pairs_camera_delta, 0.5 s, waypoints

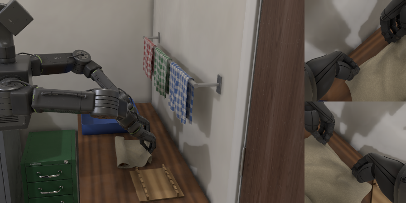R -24 213 1619, -3 90 44, 95 -11 30, 0, tips 14 44 99, 18 51 106, 3 45 104, -10 40 100, -23 43 92. L -45 168 1748, 2 98 22, -100 4 -8, 0, tips 14 -44 100, 18 -49 106, 4 -44 104, -10 -42 102, -23 -43 92. Base. Camera 781, 2 -94 -33

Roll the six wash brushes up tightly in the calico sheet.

R: position x=-4 y=-6 z=-3 rotation rx=+0.1 ry=+0.1 rz=-0.3 thumb thumb_x=+4 thumb_y=+22 thumb_z=-16 index index_x=-1 index_y=-25 index_z=-12 middle middle_x=+1 middle_y=-7 middle_z=-4 ring ring_x=+0 ring_y=+1 ring_z=+0 little little_x=+0 little_y=+0 little_z=+0 | L: position x=-5 y=-6 z=-3 rotation rx=+0.0 ry=+0.0 rz=+0.1 thumb thumb_x=-1 thumb_y=+6 thumb_z=+4 index index_x=+0 index_y=+8 index_z=-1 middle middle_x=-1 middle_y=+2 middle_z=+1 ring ring_x=+0 ring_y=-1 ring_z=+0 little little_x=+0 little_y=-1 little_z=+0 | base forward=+0 left=+0 turn_left=+0.0
